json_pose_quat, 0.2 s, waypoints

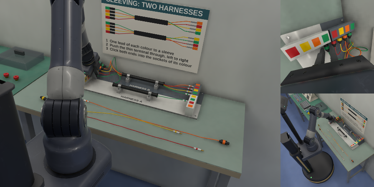R 545 237 42, 50 7 -87, 86 9 50, 18. Base. Camera -381 -429 691, 76 34 -55, 44 -89 6
{"arm": {"position": [0.545, 0.237, 0.042], "rotation": [0.169, 0.644, 0.720, 0.196], "gripper": 0.018}, "base": [0.000, 0.000, 0.000]}

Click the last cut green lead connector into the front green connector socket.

{"arm": {"position": [0.547, 0.225, 0.041], "rotation": [0.169, 0.644, 0.719, 0.200]}}
